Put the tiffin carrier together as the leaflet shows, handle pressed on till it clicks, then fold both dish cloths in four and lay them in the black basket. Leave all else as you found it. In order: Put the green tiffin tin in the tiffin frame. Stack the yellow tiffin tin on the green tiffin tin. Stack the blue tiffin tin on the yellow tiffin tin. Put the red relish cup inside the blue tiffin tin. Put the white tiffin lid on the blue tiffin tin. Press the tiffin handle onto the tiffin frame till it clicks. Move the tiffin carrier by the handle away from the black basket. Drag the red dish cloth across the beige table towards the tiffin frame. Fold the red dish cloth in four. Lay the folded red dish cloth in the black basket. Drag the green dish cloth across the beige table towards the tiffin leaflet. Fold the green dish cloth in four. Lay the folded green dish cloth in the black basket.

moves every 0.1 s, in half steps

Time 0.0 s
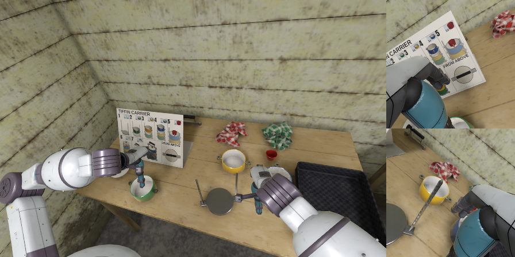C544 R538674334500600501513499599119t521486652i530630654m506630655e586623204 L425664362500600500487500401119t521514652i530370654m506370654e309641337

hold
R500498500 L500498500
R500492500e502496500 L500492500e503504504
R500484498e504492501 L500484498e507506507
R500476498e506486501 L500476498e507500507
R500472498e506476501 L500472498e507492503
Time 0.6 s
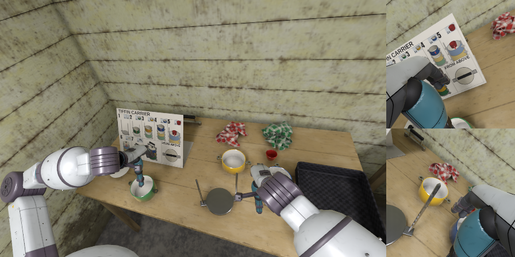C544 R538671334500600501513499599119t521486652i530630654m506630655e587621204 L425661362500600500487500401119t521514652i530370654m506370654e310641338

R500466500e504468499 L500466498e506484501
R500460500e502462500 L500460498e508480501
R500454500e502462500 L500454500e508476501
R500452500502500500500e502460498 L502452500502500500500e508472499
R500456498e502458498 L500456500e506472497
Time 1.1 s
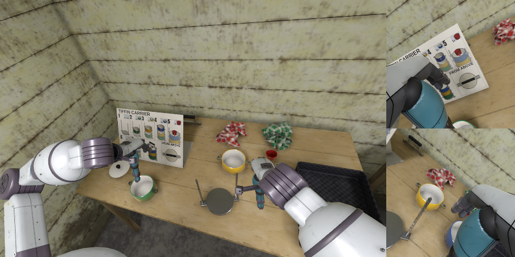C544 R538660334500600501513499599119t521486652i530630654m506630655e587612204 L425650361500600500487501401119t521514652i530370654m506370654e312635338

R500458498e502456500 L500458500e503468495
R500456500e502454502 L500458500e503466493
R500454502e500452500 L500456500e505464495
R500458502e500454500 L500458500e503466495
R500460500e500456500 L500460500e503468495
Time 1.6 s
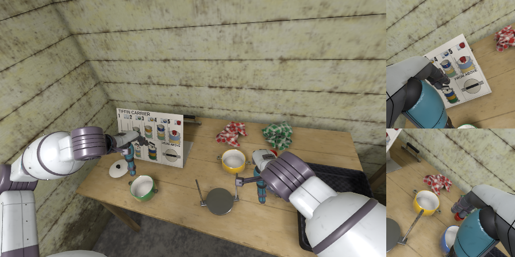C544 R538648333500600501513499599119t521486652i530630654m506630655e588600204 L425638361500600501487501401119t521514652i530370654m506370654e313627337

R500458500e500456498 L500458500e503466495
R500460500e500456498 L500460500e503468495
R500462500e500458500 L500462500e503468495
R500460500e500456500 L500460500e503466495
R500454500e498454500 L500454500e503462495
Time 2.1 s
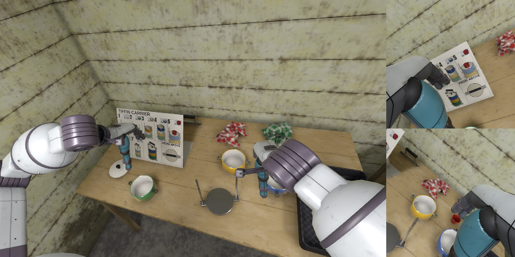C544 R538637333500600501513499599119t521486652i530630654m506630655e587588204 L425628361500600501487501401119t521514652i530370654m506370654e314618335

R500454500e498454498 L500454500e503464495
R500458500e498456500 L500460500e504466497
R500462500e500456500 L500462502e503466495
R500458500e498454500 L500456502e503464495
R500452500e498454498 L500452500e506462497
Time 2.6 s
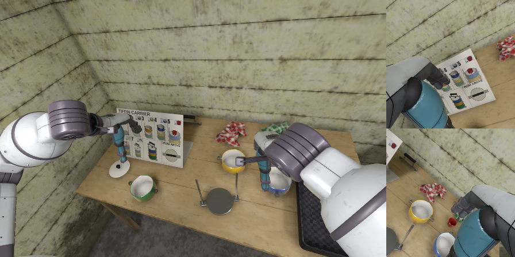C544 R538626334500600501513499599119t521486652i530630654m506630655e587576203 L425616361500600501487501401119t521514652i530370654m506370654e315609334

R500454500e498454500 L500454500e506464497
R500458500e498454500 L500458500e504464497
R500456502e498454498 L500456500e504462497
R500456500e498456498 L500456500e504464497
R500456500e498456498 L500458500e504464497
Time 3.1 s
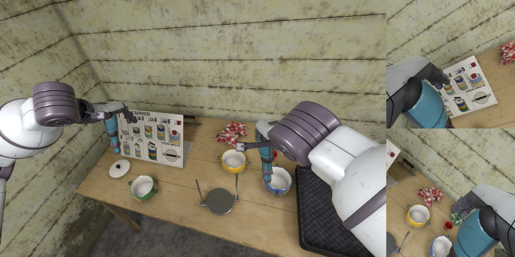C544 R538614334500600501513499599119t521486652i530630654m506630655e586564203 L425604361500600501487501401119t521514652i530370654m506370654e316599333

R500458500e498456498 L500458500e503464495
R500458500e498458498 L500460500e503464495
R500460500e500460498 L500460500e504466497
R500456500e500456498 L500456500e503464495
R500456500e498452498 L500454500e503460495
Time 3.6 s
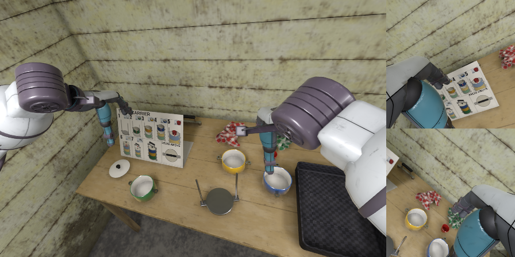C544 R538603334500600501513499599119t521486652i530630654m506630655e586552203 L425593361500600501487501401119t521514652i530370654m506370654e317590332

R500454500e497450496 L500454500e503460493
R500456498e497452496 L500456498e503460493
R500454500e497450494 L500454498e503460491
R500456500e497450496 L500456498e503460491
R500456500e497448496 L500456500e502460489
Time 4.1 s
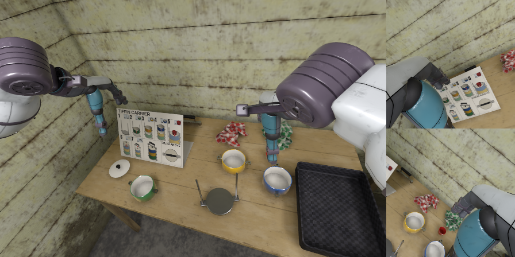C544 R538591333500600501513499599119t521486652i530630654m506630655e585539202 L425581361500600501487501401119t521514652i530370654m506370654e318579331

R500456500e495446495 L500458500502500500500e500460488
R500458500e495448495 L500460500e502462489
R500462498e495450495 L500462498e502466489
R500464498502500500500e497450494 L500460500e502464488
R500462500e495444495 L500462500e501462484
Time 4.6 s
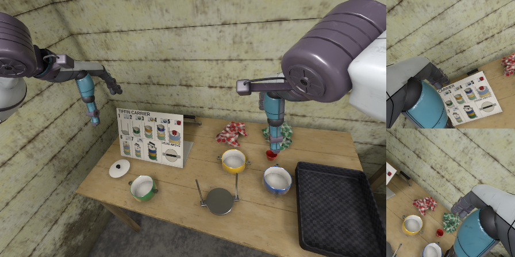C544 R538581333500600502513498599119t521486652i530630654m506630655e584526201 L424571361501600502487502401119t521514652i530370654m506370654e318570328

R500462500e493440497 L500464500e501462482
R500468500e492440499 L500470500e501466480
R500478502498500500500e492446499 L500478502498500500500e501474480
R500486502e494462503 L500488502e504486485
Re496482503 L501496504e505502495
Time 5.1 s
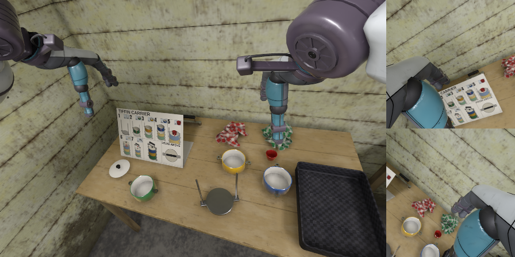C544 R538574333500600501513499599119t521486652i530630654m506630655e581511202 L425564361500600500487500401119t521514652i530370654m506370654e319562323

R501500504 L501502506e506510501
R500502502500500500500 L500502502500500500500e505510503
hold
hold
R500494498
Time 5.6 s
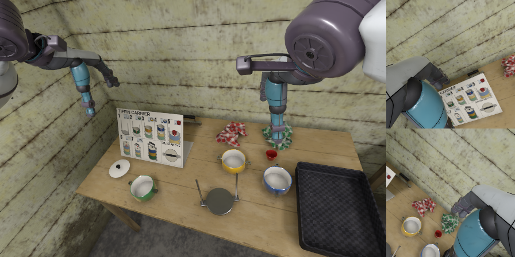C544 R538574334500600501513499599119t521486652i530630654m506630655e581510202 L425565362500600500487500401119t521514652i530370654m506370654e320564323

Li500501500m500501500
L500500500t500496501i500504501m500504500
L498506502t500493501i500507501m500508500e491490493
L498508502t500490501i500509501m500510500e489486492
Lt500490500i500510500m500511500
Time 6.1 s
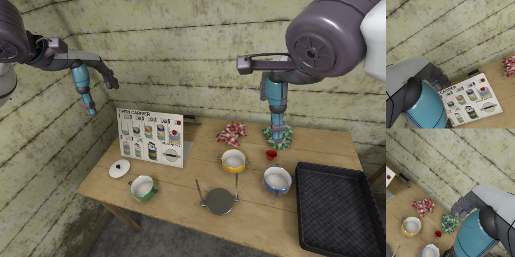C544 R538574334500600501513499599119t521486652i530630654m506630655e581510202 L424566362500600500487500401109t522507653i530378655m506377654e318562322

Lt500489500i500510500m500511500
Lt500489500i500510500m500511500
Lt500489500i500510500m500511500
Lt500489500i500511500m500511500
Lt500489500i500511500m500511500
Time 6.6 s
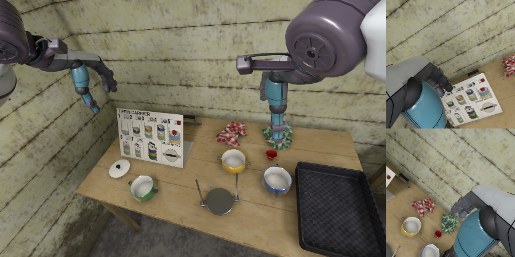C544 R538574334500600501513499599119t521486652i530630654m506630655e581510202 L425566362500600500487500401075t522490653i530394655m506394654e318562322

L500504502t500489500i500511500m500511500
L500526514t500490500i500511500m500511500
L499560531t500491500i500511500m500511500e485524494
L498596549502500498500t500491500i500506500m500510500e474534488
L494628560504502497500t500491500i500506500m500505500e467546481
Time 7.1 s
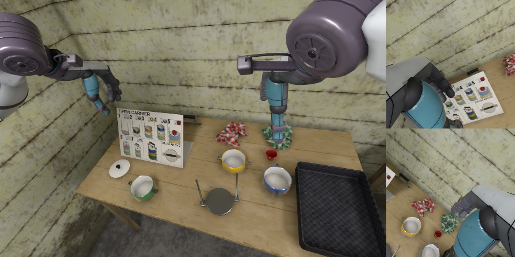C544 R538574334500600501513499599119t521486652i530630654m506630655e581510202 L425577368500600500487500401044t522475653i530411655m506411655e316567321

L488664561504504497500t499500500m500501500e460560476
L478690554504506497500t501489498i500512498m500505499e454566469
L470714541504510499500t499500500i500502500m500502500e449572464
L461720525504514499500t500496499i500503499e449568458
L456724503502516500500t499502501i500496501e448566454
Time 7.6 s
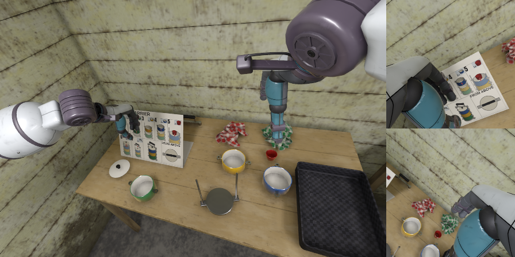C544 R538574334500600501513499599119t521486652i530630654m506630655e581510202 L419627381500600502480502402032t521468653i530417654m506416654e305583313

L452712481500516500500m500499500e452558451
L454692465498516500500e456550454
L456664456498516500500i500499500e461540458
L465630457498514500500e468532465
L474584468500510498500e477518473
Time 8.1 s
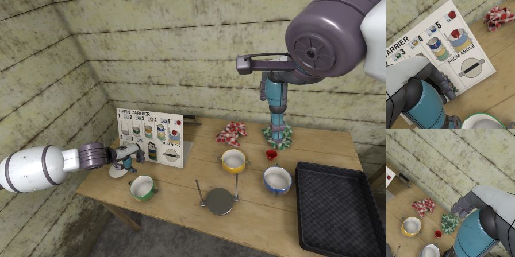C544 R538574334500600501513499599119t521486652i530630654m506630655e581510202 L408673373499600501467500406034t521469653i530415655m506415654e295595303

L487544480
L494518491498502500500
hold
hold
hold
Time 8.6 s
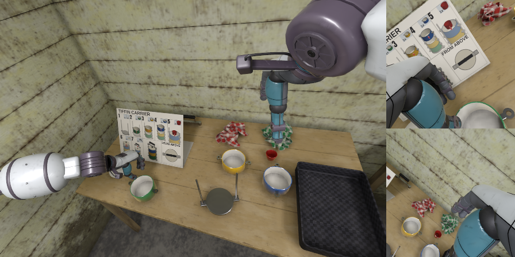C544 R538574334500600501513499599119t521486652i530630654m506630655e581510202 L406679370500600500464500407034t521469653i530415655m506415654e293596301

L512516510
L524536520
L528560524
L524572522502502500500e533536517
L514576514e526536508
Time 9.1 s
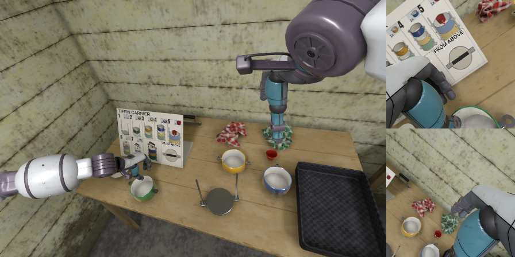C544 R538574334500600501513499599119t521486652i530630654m506630655e581510202 L411690375500600500464499407034t521469653i530415655m506415654e300603305

L505568505e516532501
L498548500
L500530498
L500512500
hold
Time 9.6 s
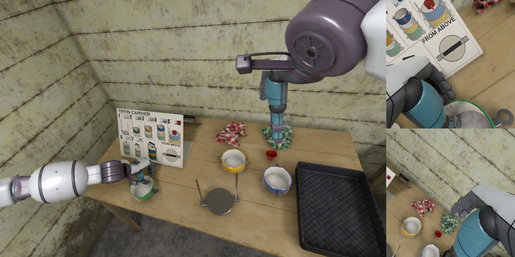C544 R538574334500600501513499599119t521486652i530630654m506630655e581510202 L412701375500600500464500407034t521469653i530415655m506415654e303608305

hold
hold
Lt500497500i500502500m500501500
Lt500494500i500505500m500505500
Li500505500
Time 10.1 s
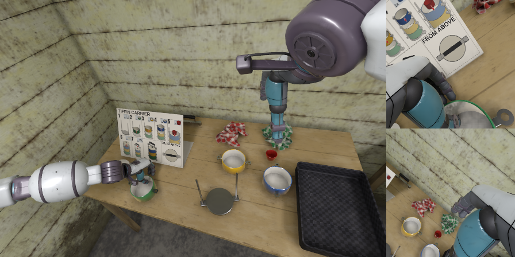C544 R538574334500600501513499599119t521486652i530630654m506630655e581510202 L412701376500600500464500407027t521466653i530418655m506417654e303608305

Lt500495500i500506500m500505500
Lt500495500i500506500m500505500
Lt500495500i500506500m500505500
Lt500495500i500506500m500505500
Lt500495500i500506500m500505500
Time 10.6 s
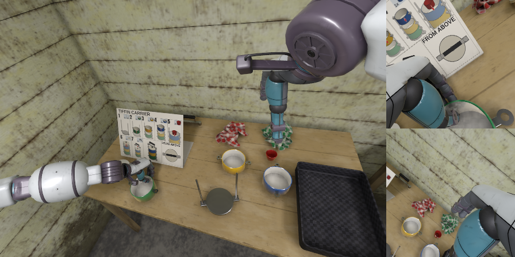C544 R538574334500600501513499599119t521486652i530630654m506630655e581510202 L412701376500600500464500407012t521458653i530427655m506425654e303608305

Lt500495500i500506500m500505500
Lt500495500i500506500m500505500
Lt500495500i500506500m500505500
Lt500495500m500505500
Lt500499500m500505500
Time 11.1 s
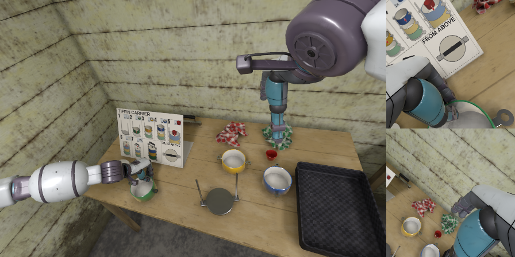C544 R538574334500600501513499599119t521486652i530630654m506630655e581510202 L412701376500600500464500407000t521453654i530433656m506433655e303608305

Lt501492497i500507497m500502499
Lt502477491i499517493m500505497
Lt505463482i499525488m501509494
Lt505461480i499528486m501510494
L500494500t506461480i499528486m501511494
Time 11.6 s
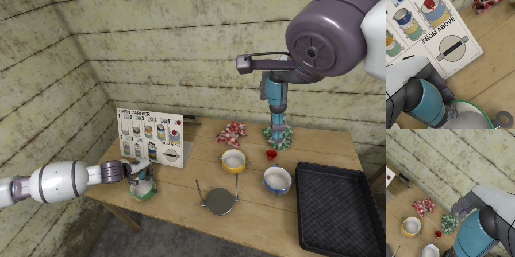C544 R538574334500600501513499599119t521486652i530630654m506630655e581510202 L412701376500600500464500407000t521450653i529435655m507435653e303608305

L500470500
L500440500
L500408500e482452503
L500394498e483444505
L500384500e483442505
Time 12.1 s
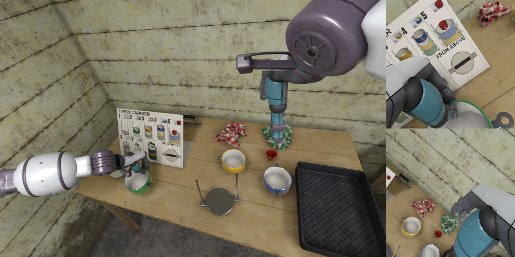C544 R538574334500600501513499599119t521486652i530630654m506630655e581510202 L412681376500600501464501407000t521450653i530435655m507435653e299600305

L504386499e487446506
L512386500498498500500e495448509
L520390499498496500500e505452515
L539396492498494500500e523458527
L559408486498490500500e539466538
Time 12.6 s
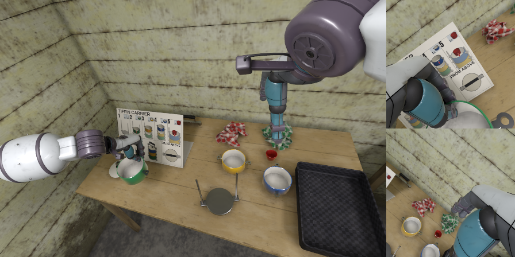C544 R538574334500600501513499599119t521486652i530630654m506630655e581510202 L417654374501600500467501406000t521450653i530435655m507435653e299588308

L579418485498488500500e561472549
L591434485498486502500e578478556
L602450481500486502500e591486560
L606462481500484500500e601490559
L608474478500484500500e608494555
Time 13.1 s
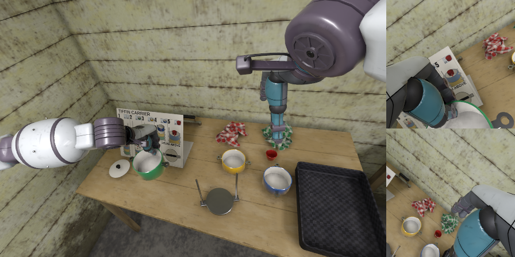C544 R538574334500600501513499599119t521486652i530630654m506630655e581510202 L442640369501600500479500402000t521450653i530435655m507435653e319583322

L610476478500484500500e616494550
L612480476500484502500e621496545
L612482478500482502500e624498539
L610482478500482500500e625496532
L610484478500484500500e626494524
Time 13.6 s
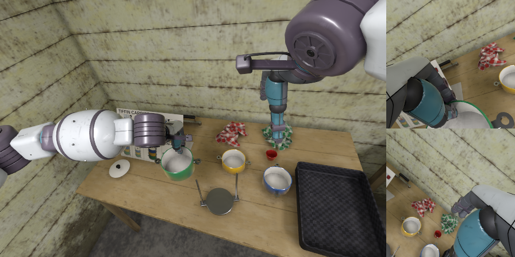C544 R538574334500600501513499599119t521486652i530630654m506630655e581510202 L471635363500600500495500400000t521450653i530435655m507435653e350582332

L610484478500484500500e627494518
L610482478500484500500e629494509
L608494476500484500500e626500504
L598508480502486500500e615508497
L563534488502490500500t507462481i498529486m500510495e574520494
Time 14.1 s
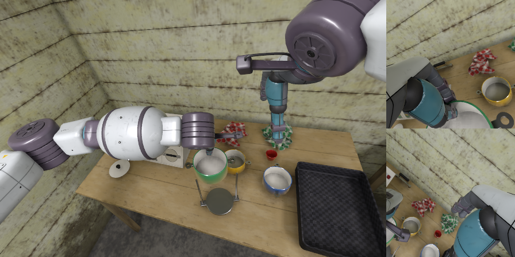C544 R538574334500600501513499599119t521486652i530630654m506630655e581510202 L498634357500600500509500400000t521450653i530435655m507435653e382582334

L525550494e529526493
L500538500500500500500
hold
hold
hold
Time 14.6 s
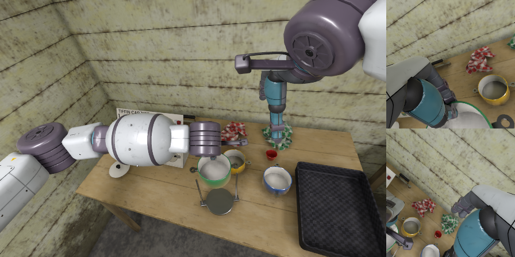C544 R537574334500600501513499599119t521486652i530630654m506630655e581510202 L499640357500600500509500400000t521450653i530436655m507435653e386585333

hold
hold
L500520500500496498500
L500540498500494498500
L499552496498492498500
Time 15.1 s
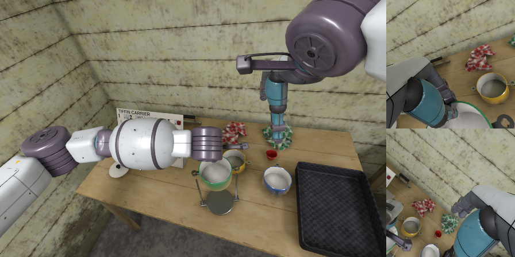C544 R538574334500600501513499599119t521486652i530630654m506630655e581510202 L499646356500600500512500401000t521450653i530436655m507435653e386588333

L502546498500492498500
L502530498t508461480i498528485
hold
hold
hold
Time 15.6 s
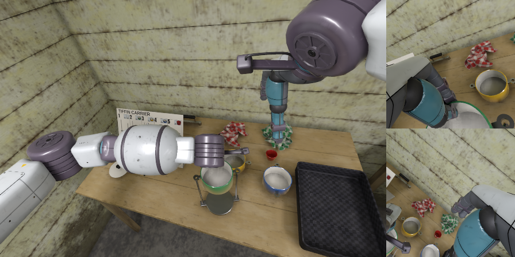C544 R538574334500600501513499599119t521486652i530630654m506630655e581510202 L499651356501600500515500401000t522450653i530436655m507435653e387593332

L498510500e500500502
L498522500e502504500
L500526500
L500520500
L500520498
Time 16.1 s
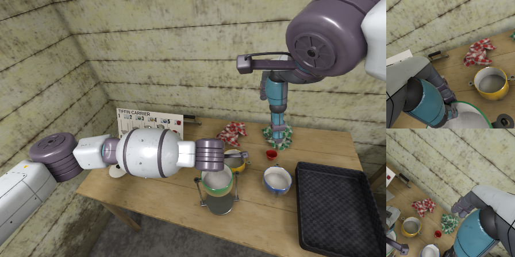C544 R538574334500600501513499599119t521486652i530630654m506630655e581510202 L499656356501600500515500401000t522450653i530436655m507435653e387594332

L500518500
L500512500
hold
hold
hold
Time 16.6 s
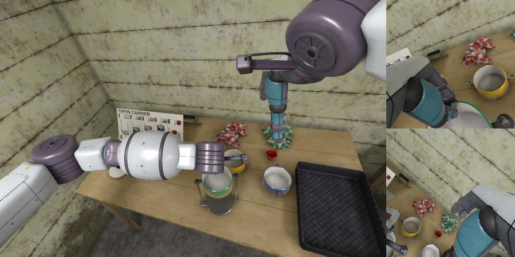C544 R538574334500600501513499599119t521486652i530630654m506630655e581510202 L499659356501600500515500401000t522450653i530436655m507435653e387596331

L500524500
L500550500e505522495
L500576498e507534491
L502584500500500500500e508540489
L502594498e510546486
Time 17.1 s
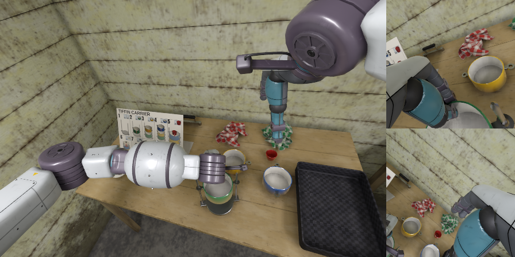C544 R538574334500600501513499599119t521486652i530630654m506630655e581510202 L499675356501600500515500401000t522450653i530436655m507435653e388602329

L501596496e510548484
L500592498e509546482
L500588498502502500500e509544482
L500570498i498529485m499509496e508536487
L500548498500500500500e507526491
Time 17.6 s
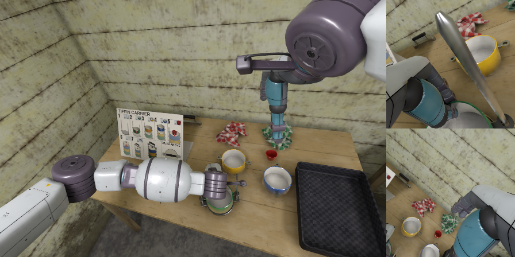C544 R538574334500600501513499599119t521486652i530630654m506630655e581510202 L499697356500600500515500401000t521450653i530436655m506435654e391614325

L500524500e505512493
L500516500e503508495
L500508500
hold
hold
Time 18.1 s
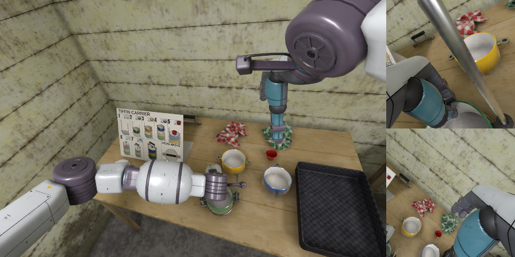C544 R538574334500600501513499599119t521486652i530630654m506630655e581510202 L500699356501600501515501401000t521450653i530436655m505435654e391616324

hold
L500504498t504479492i499515493m501504498
L500500498t501500500i500501500m500501500
Lt500501500i500499500m500499500
hold
Lt500500499i500500499m500499499
